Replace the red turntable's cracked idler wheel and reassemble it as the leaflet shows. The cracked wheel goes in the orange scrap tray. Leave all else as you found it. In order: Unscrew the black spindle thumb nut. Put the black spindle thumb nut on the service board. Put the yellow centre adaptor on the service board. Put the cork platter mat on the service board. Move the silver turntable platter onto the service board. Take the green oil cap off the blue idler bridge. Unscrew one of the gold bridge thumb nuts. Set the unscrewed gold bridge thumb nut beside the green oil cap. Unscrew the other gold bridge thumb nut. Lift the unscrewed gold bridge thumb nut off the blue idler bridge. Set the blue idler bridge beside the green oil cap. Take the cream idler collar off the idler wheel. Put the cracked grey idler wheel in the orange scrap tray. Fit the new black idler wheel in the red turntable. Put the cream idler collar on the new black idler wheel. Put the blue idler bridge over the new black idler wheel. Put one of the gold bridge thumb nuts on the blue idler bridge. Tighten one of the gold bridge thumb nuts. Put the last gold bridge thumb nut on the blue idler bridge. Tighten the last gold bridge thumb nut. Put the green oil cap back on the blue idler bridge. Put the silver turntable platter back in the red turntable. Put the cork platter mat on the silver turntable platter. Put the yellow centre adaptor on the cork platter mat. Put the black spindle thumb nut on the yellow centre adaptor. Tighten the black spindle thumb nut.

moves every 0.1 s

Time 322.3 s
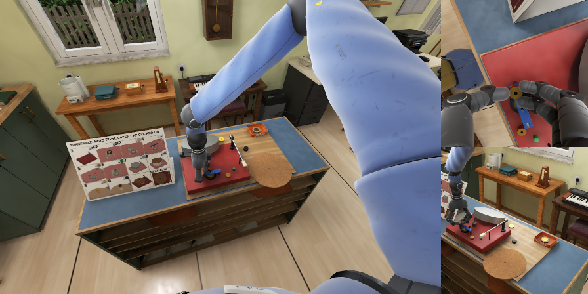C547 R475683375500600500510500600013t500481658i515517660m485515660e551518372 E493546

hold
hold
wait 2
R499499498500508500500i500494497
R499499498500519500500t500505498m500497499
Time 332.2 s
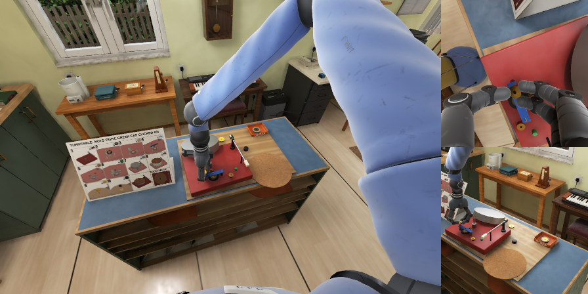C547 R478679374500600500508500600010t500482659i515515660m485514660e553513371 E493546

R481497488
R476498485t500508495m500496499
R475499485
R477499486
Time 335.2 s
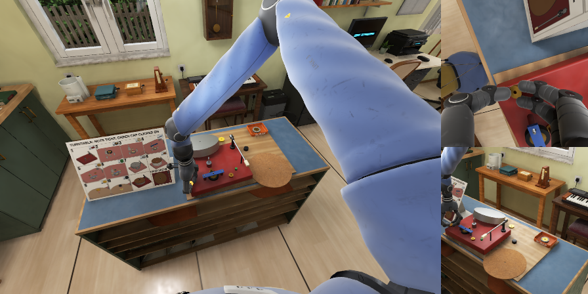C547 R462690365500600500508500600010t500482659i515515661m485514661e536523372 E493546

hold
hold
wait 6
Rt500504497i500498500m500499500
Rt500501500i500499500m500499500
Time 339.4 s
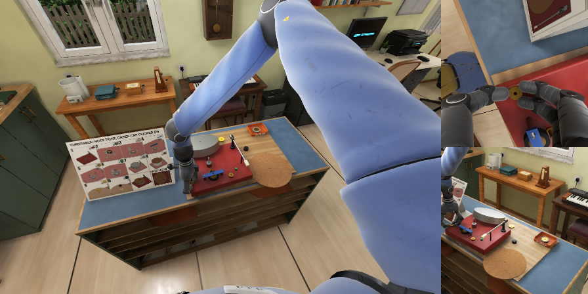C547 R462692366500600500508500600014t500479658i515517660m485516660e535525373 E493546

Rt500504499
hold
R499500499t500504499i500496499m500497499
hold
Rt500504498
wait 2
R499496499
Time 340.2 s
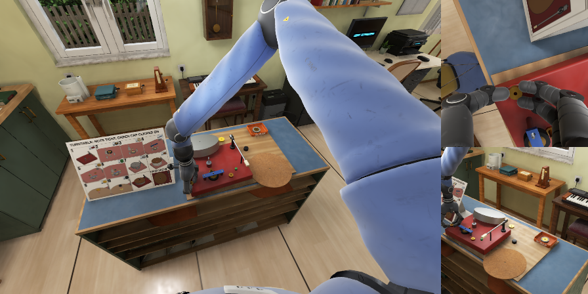C547 R462692366500600500508500600014t500480658i515516660m485516660e536525373 E493546

R500491499
R502481500500501500500
R507471503
R521470510500502500500
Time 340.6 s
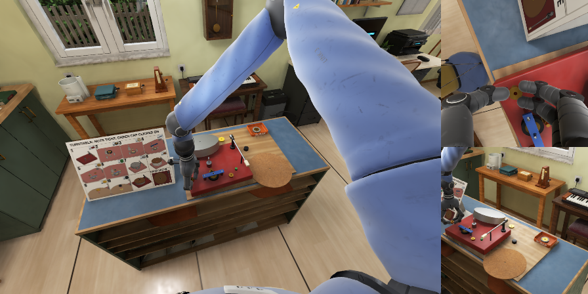C547 R464683367500600500509500600014t500480658i515516660m485516660e539519372 E493546

R534476517500503500500
R536490518499504500500
R530500515
R517504508500502499500
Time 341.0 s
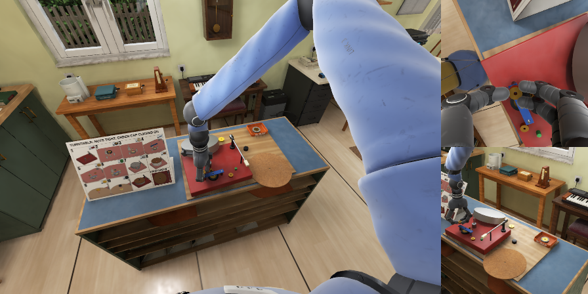C547 R478680374499600500514501599014t500480658i515516660m485516660e553514371 E493546

hold
R498499499
hold
R499498499
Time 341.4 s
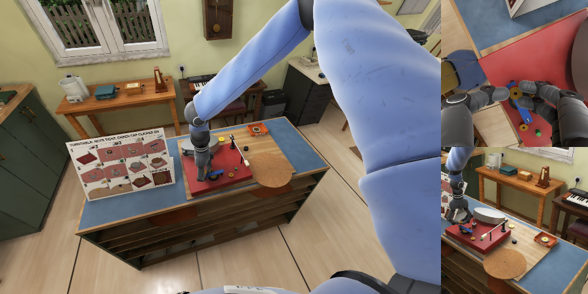C547 R479680375500600500514500599014t500480658i515516660m485516660e554515372 E493546

R495499499
R491500500
R489503500e489504501
R491504499
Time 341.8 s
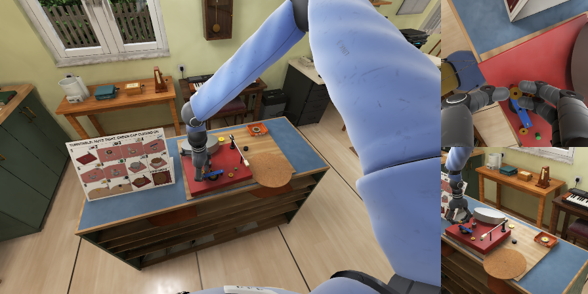C547 R475681375500600500514500599014t500480658i515516660m485516660e551515372 E493546

hold
hold
hold
hold
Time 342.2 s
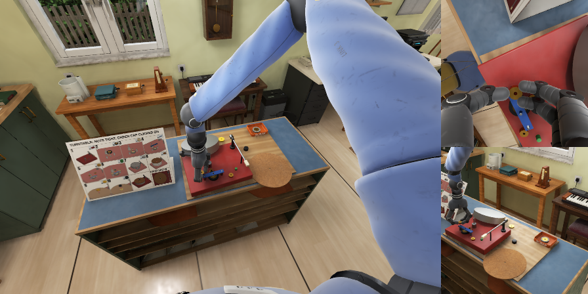C547 R475682375500600500514500599014t500480658i515516660m485516660e550516372 E493546

hold
R498500499
R498501499
R499502499
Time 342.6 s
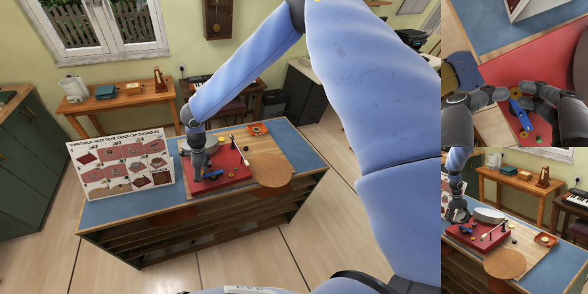C547 R475682375500600500514500599014t500480658i515516660m485516660e550516372 E493546

R500502499
R500503499
R499502499
R499501499
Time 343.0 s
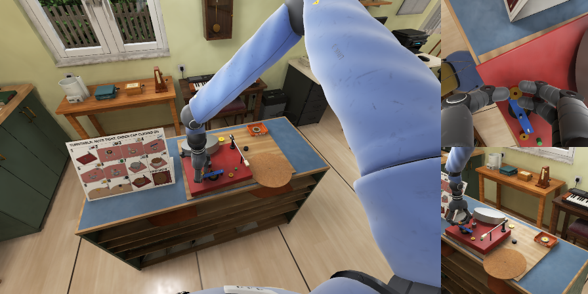C547 R475684375500600500514500599014t500480658i515516660m485516660e550517372 E493546

Rt500504499i500495498
hold
hold
R499499498500508500500t500505498i500495497m500496498
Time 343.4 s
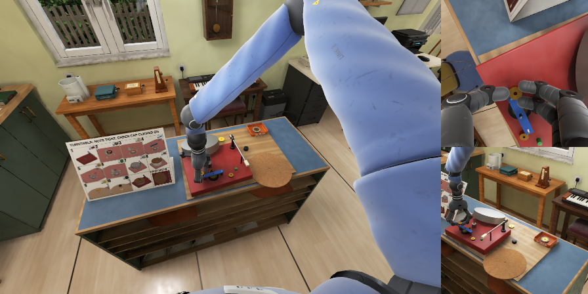C547 R475684375500600500514500599014t500480659i515516660m485516660e550517372 E493546

R499500499500518500500
R499500499500533500500t500506497i500494497m500495498
R498500499500545500500
R498499499501550500500e515521505
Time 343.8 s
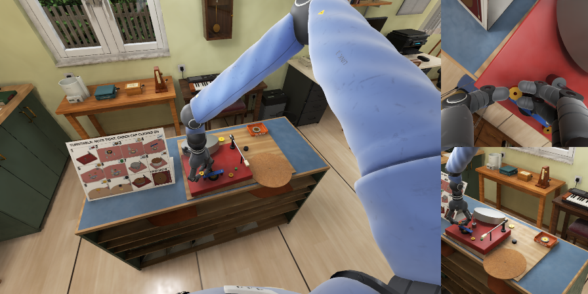C547 R475684375500600500563500577013t500480658i515516660m485515659e555523374 E493546

R498499499501551500500m500496499
R498500499500551500500e513521504
R498501498500551500500
R496501497500552500500
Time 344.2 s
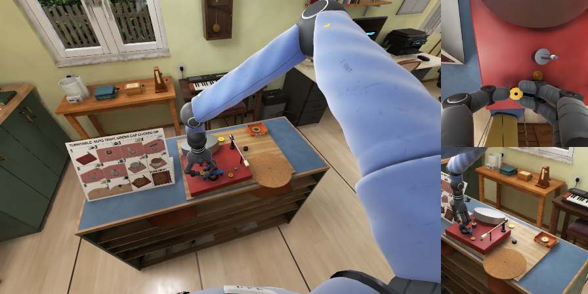C547 R475684376500600500597500523014t500481658i515516660m485519660e560530375 E493546

R495501497501552500500e511522503
R495501497501552500500e508520502
R495502497501552500500e509521502
R496502499501551500500e510523502
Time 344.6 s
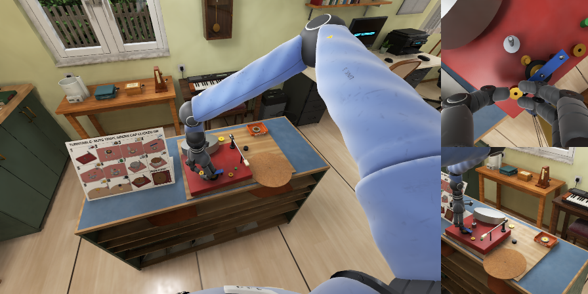C547 R474683376500600500587500450013t500481658i515516660m485516660e564538376 E493546

R499501500501552500500i500494498m500497499e514522502
R500500499501552500500
R500500498501551501500e509521500
R498501497500551501500
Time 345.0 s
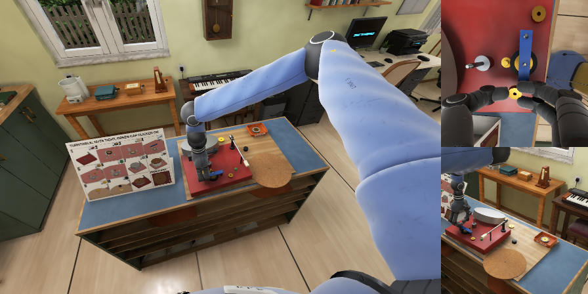C547 R475684377500600500519500402012t500479659i515512657m485516660e569546376 E493546

R496501496500551500500t500507496i500499501e506521500
R495501496501551500500t500506497i500500501m500495497e505519500
R496502495501551500500e506519500
R499502497501550500500
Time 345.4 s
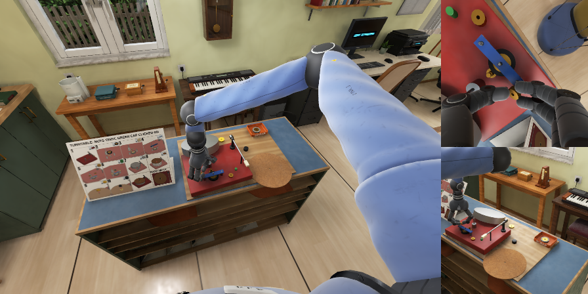C547 R474683376500600500448500415010t500480659i515510656m485514659e573553376 E493546

R500501498501549500500
R501501499501549500500t500507497i500500502m500495499e506516499
R500501498500550500500
R500501496500549500500
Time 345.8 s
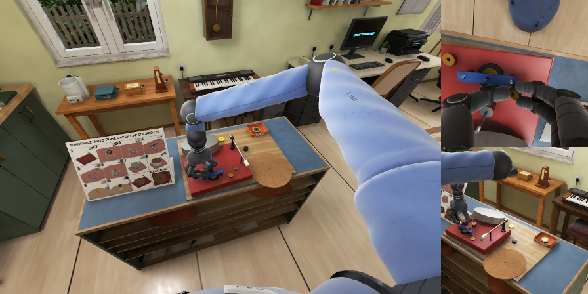C547 R475683376500600500404500471009t500480658i515511657m485514660e575560375 E493546

R499502495500550500500e507518498
R499502495501550500500i500498500e506516498
R499503494501549500500e505516498
R499503494500549500500e505518498
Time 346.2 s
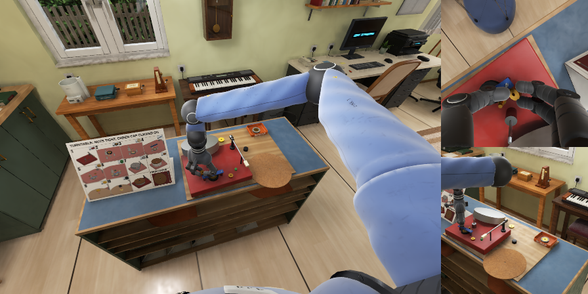C547 R475684377500600500409500542009t500481658i515511658m485515660e577566375 E493546

R498503493500549501500e503517498
R495503492500549501500e502517498
R492502490501550501500e500517498
R490502489501539500500e497514499
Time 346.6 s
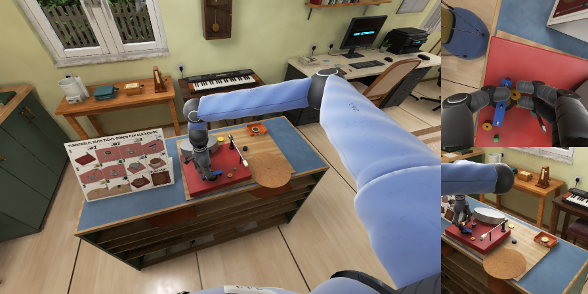C547 R476683377500600500451500587010t500481658i515512659m485516660e578570373 E493546

R487502489500520500500
hold
Ri500496499m500493497
hold
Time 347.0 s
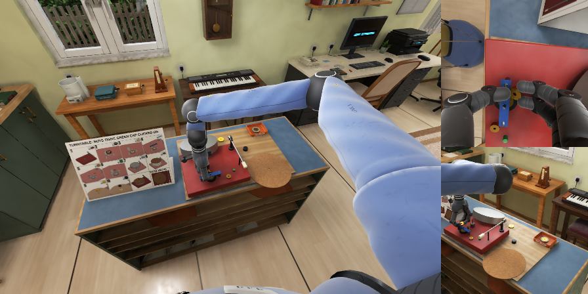C547 R475683376500600500466500594010t500482658i515513659m485516660e578572374 E493546

hold
hold
R499499499500500500500m500493498
hold
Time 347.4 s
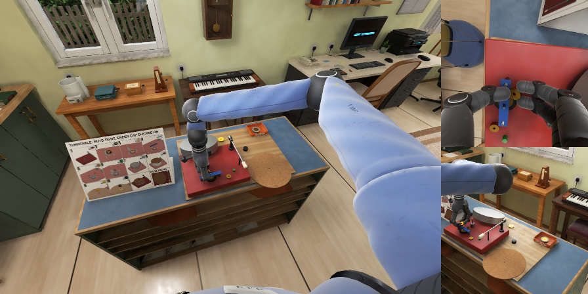C547 R476683377500600499466501594009t500481659i515512659m485515660e579571374 E493546

Ri500497499
Rt500506497
hold
hold
R499499498
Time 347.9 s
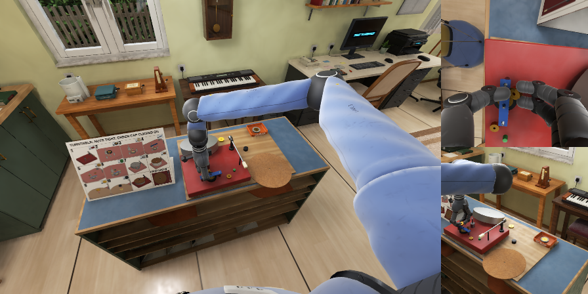C547 R476683377500600499467501594009t500481659i515512659m485515660e580571374 E493546

R499497498e499492501
Re500490501
hold
hold
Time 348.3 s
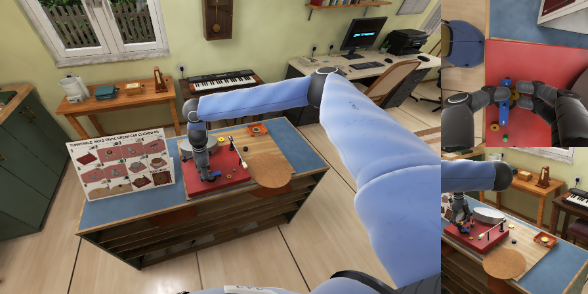C547 R476683377500600500467501594009t500481659i515511659m485515660e579569374 E493546

Rt500506496i500499500m500495499
Rm500496499
hold
Rt500505497
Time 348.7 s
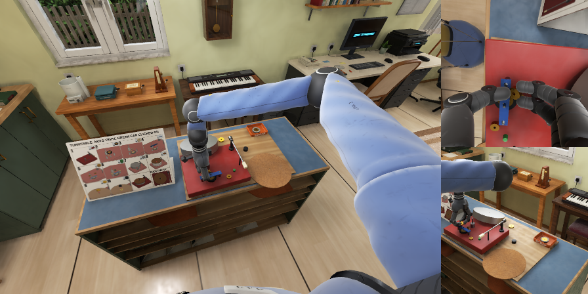C547 R476683377500600500467501594009t500481659i515512659m485515660e579569374 E493546

R497498498502499499500t500502498m500498499e492494502
R494498497503498497500t500499500i500501500m500501500e483487504
R493498496502490497500t500498500i500502500m500502500e485490503
R493498496501480499500t500497500i500503500m500503500e491491502
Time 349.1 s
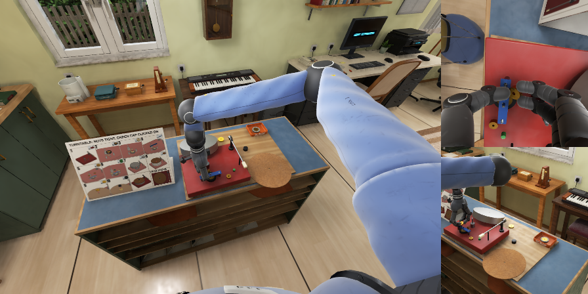C547 R475682376503600502460499592011t500481659i515513659m485516661e574565375 E493546

R495499496499468499500t500495500i500504500m500504500
R497498497498457499500t500491500i500511500m500508499
R498497498498451498500t500491501i500510501
R499499498499450498500t500496500i500507501m500504500e495487501
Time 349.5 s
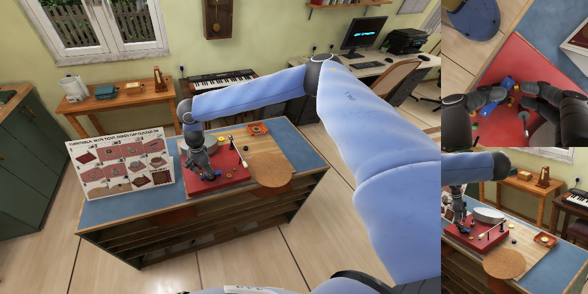C547 R475681376503600503416501555027t500473659i515522659m485523660e573559376 E493546

R499499499498450499500t500501500i500502501
R500499499498450498500
R500499499498450498500e496486501
R499498499498449498500
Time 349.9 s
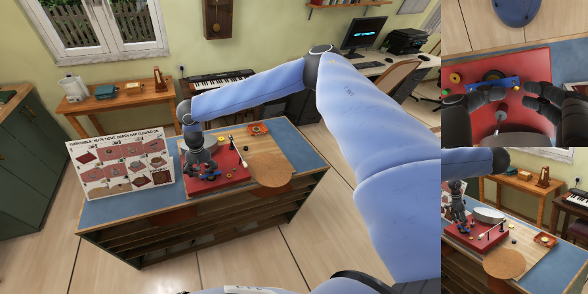C547 R475682376503600503401504484028t500474659i515524660m485525660e571554376 E493546

R498498499498450499500e494485500
R499500498498450499500
R499498499499449499500
R500498499499450498500e494484500
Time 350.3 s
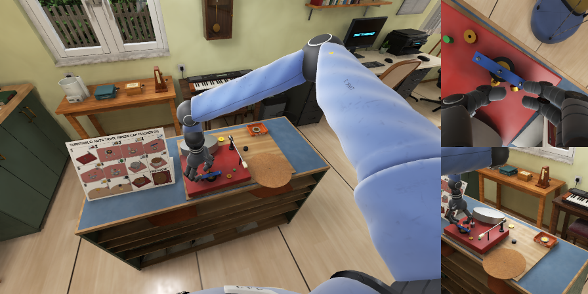C547 R475682376503600503438504422028t500474659i515524660m485525660e569548376 E493546

R500498499498449498500
R499498499498450498500e491483499
R499500498498450498500
R498498499499450499500
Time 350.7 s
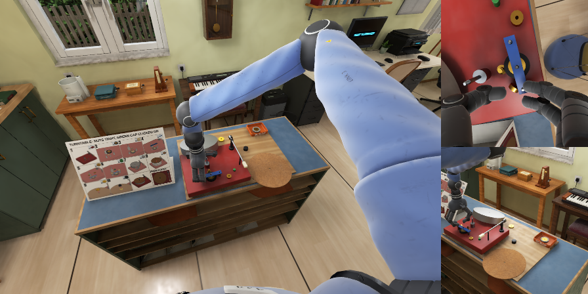C547 R475682376503600503507503400028t500474659i515524660m485525660e564540376 E493546

R499498499498450499500e493484499
R500499499498449498500
R499499499498449498500
R499499499498449498500e490483498
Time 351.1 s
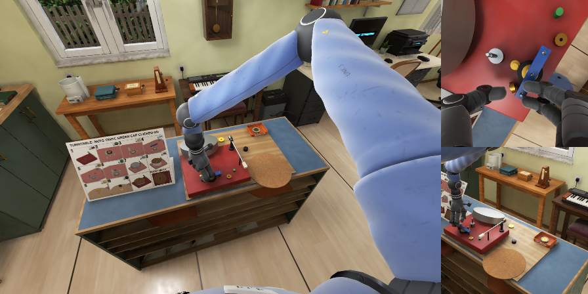C547 R475683376503600503573499431028t500474659i515524660m485525660e560534376 E493546

R499498499498450499500
R499498498498449499500e489483497
R499499498499450499500
R500498499499450498500e486482496
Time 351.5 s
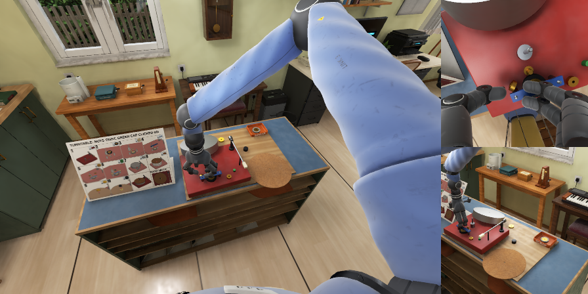C547 R475683376503600503600497499028t500474659i515524660m485525660e555526374 E493546

R499498499498450498500
R499498498498450498500e485483495
R499499499498449499500
R499499499498449499500e484483494
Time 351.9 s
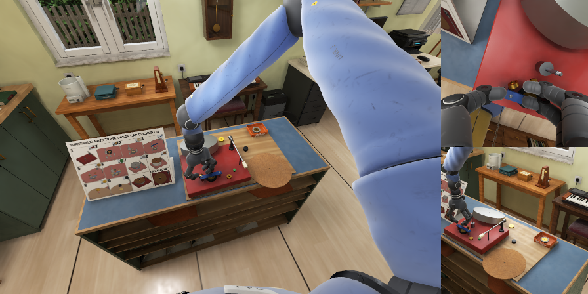C547 R475682375503600503574496567028t500474659i515524660m485525660e548517372 E493546

R500498499498450498500
R499498498499449498500
R499499499498451499500
R499499499499468499500
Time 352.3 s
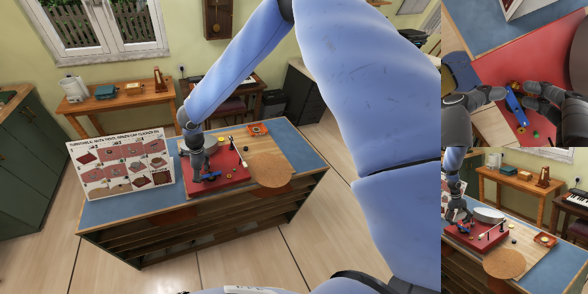C547 R475682375503600503509497600028t500474659i515524660m485525660e540510369 E493546

hold
R500499499500499500500
hold
hold
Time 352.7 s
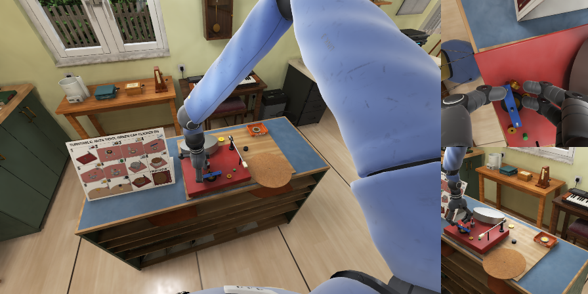C547 R475682376503600503500497600028t500474659i515524660m485525660e540509369 E493546

Rt500501500i500496500m500496500
R499500498i500495500m500495500
Ri500495500m500495500
R499500499i500495500m500495500
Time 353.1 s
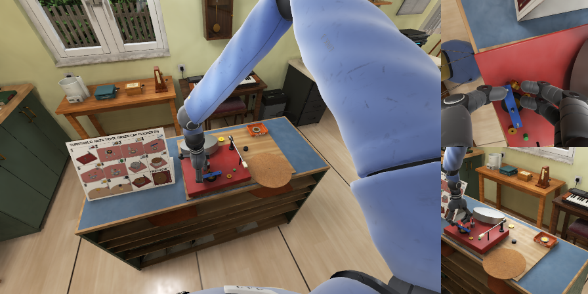C547 R475682375503600503500497600023t500475659i515520660m485520660e540509369 E493546

R499500499500502500500i500495500m500495500
R499499499500507500500i500495500m500495500e507509504
R499499499501523500500i500495500m500495500
R500499500502541501500i500495500m500495500
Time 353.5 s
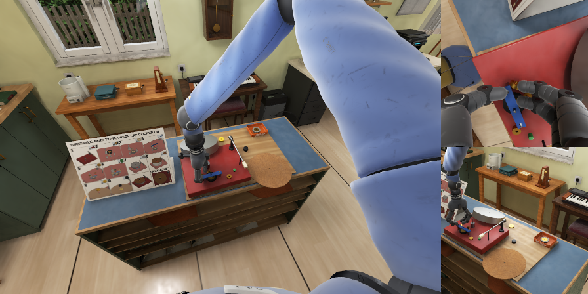C547 R475683375503600503515497599017t500475659i515514660m485515660e542512370 E493546

R499499499502550502500i500495500m500495500
R499499499502552502500i500495500m500495500
R499499499502551501500t500503499i500499499m500499499
R499499499502551501500t500506499i500498499m500498499
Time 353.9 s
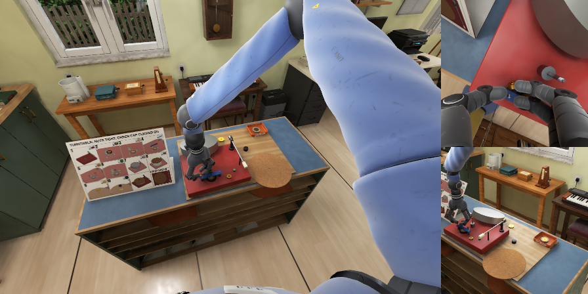C547 R475683376503600503578496562011t500476659i515509660m485509660e551521373 E493546

R498499498502552502500t500508500i500498500m500497500e515521505
R499500498502552502500t500507500
R499499499502552501500t500506500
R499500499502552501500t500506500m500498499e512521504
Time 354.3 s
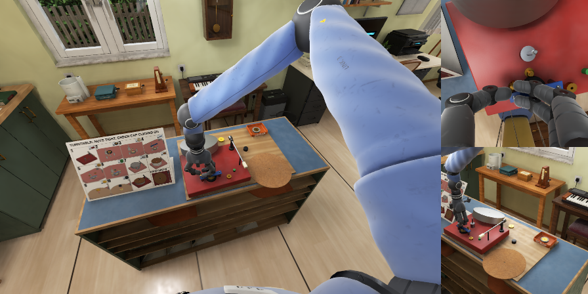C547 R475683376503600502600497492002t500484658i515507660m485511662e557529375 E493546

R497500499503552502500t500505500m500497498
R496500498503552502500t500505500m500496498
R495501498502552502500t500500499i500499500m500494497e508520502
R495501500502552501500t500501498i500497498m500491495
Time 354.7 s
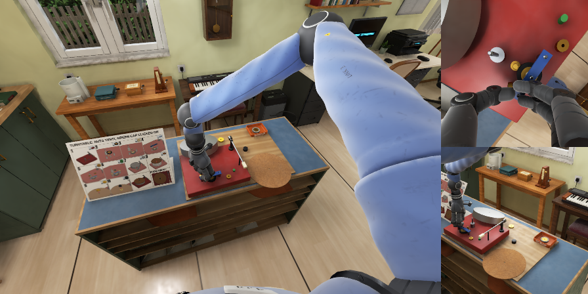C547 R475683375503600503566500425000t500490658i515507660m485518664e562536376 E493546

R496501501502551501500m500489494
R496501501503550502500t500502499m500487494
R499500500502550502500i500498499e510518501
R500498499502549501500t500502499
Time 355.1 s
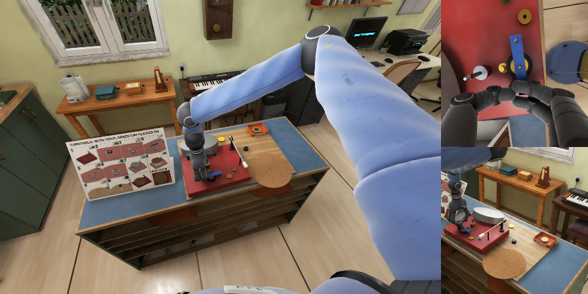C547 R475683376503600503499503400000t500490657i515505659m485507658e567544376 E493546

R499498498502550501500t500503499i500498499m500498500
R500500497502549501500i500497499m500498500e506518500
R499499499502549502500t500500501i500499500m500500501
R499499499502549502500t500499501i500501501m500501501
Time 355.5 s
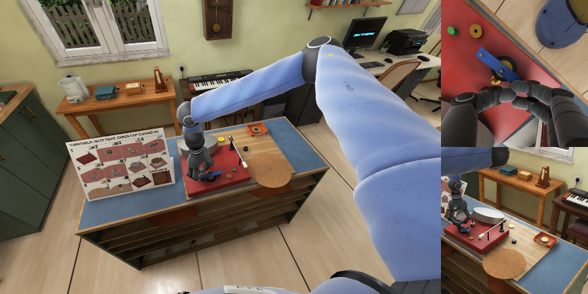C547 R475683376503600503433504426000t500491657i515503658m485506659e570551376 E493546

R499500499502550501500
R498500499502549501500
R498500499502549501500e504512499
R499500499502550502500
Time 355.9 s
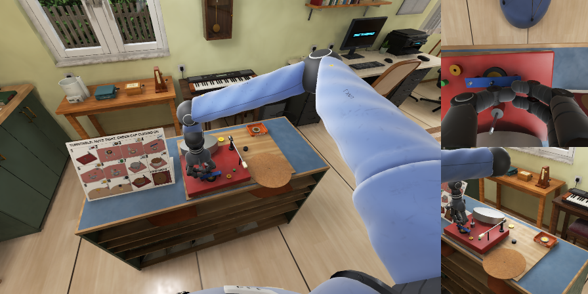C547 R475684376503600503401504489000t500490657i515504658m485507659e572558376 E493546

R499501499502550502500
R500501498502550501500t500503499i500498499m500498499e506517499
R500499499502550501500t500504498i500498499m500497499
R498498499502549501500i500497498m500497498e504512499
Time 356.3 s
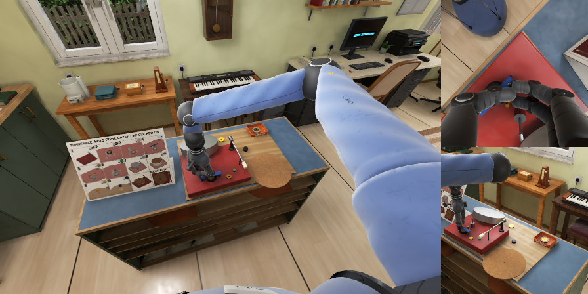C547 R475683376503600502419501559000t500492657i515505659m485506659e574564376 E493546

R499498500502549501500t500502499i500499499m500499499
R498500499502540501500t500499501i500501501m500501501
R499500498501521501500m500501501
Rt500500501i500499500
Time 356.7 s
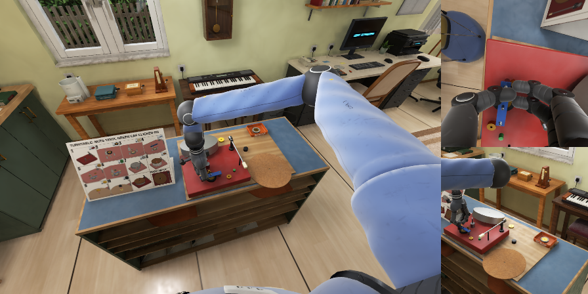C547 R475683376503600503460499592000t500492657i515505659m485506659e575568375 E493546

Rt500503498i500497498m500497498
Rt500505497i500495497m500496497
R499498499t500503498i500498498m500498498e498494501
R499493499t500494500i500507500m500507500e497485502
